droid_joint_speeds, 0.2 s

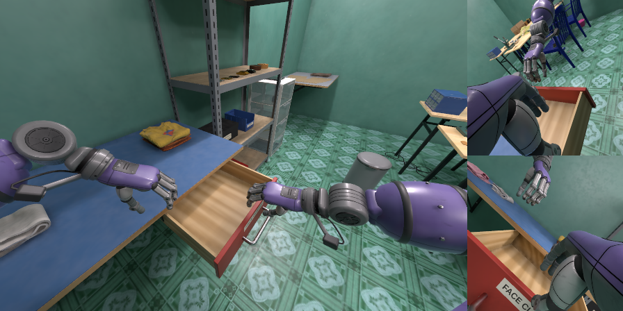R joints 55 83 -50 128 57 -6 3, 457 -184 800, 40 30 -87, 55 68 49, 41, tips 15 19 124, 21 74 126, 4 75 125, -13 75 121. L joints 117 50 -81 100 118 -65 -52, 487 87 877, -1 -10 -99, 11 99 -10, 54, tips 15 -12 124, 22 -81 125, 4 -81 125, -13 -82 122. Torso joints 304. Base. Head -17 36. Camera 202 -26 1201, 78 -24 -58, -30 -95 0

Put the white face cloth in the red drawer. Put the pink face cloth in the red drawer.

[0.62, -0.09, -0.36, -0.04, 0.93, -0.34, -0.89, 0.56, -0.001, -0.004, 0.005, 0.000, 0.010, 0.000, 0.000, 0.005, 0.000, 0.000, 0.013, 0.000, 0.00, 0.00, 0.00, 0.00, 0.00, 0.00, 0.00, 0.44, 0.000, 0.000, 0.000, 0.000, 0.000, 0.000, 0.000, 0.000, 0.000, 0.000, 0.000, 0.000, 0.000, 0.000, 0.000, 0.00, 0.00, 0.00]
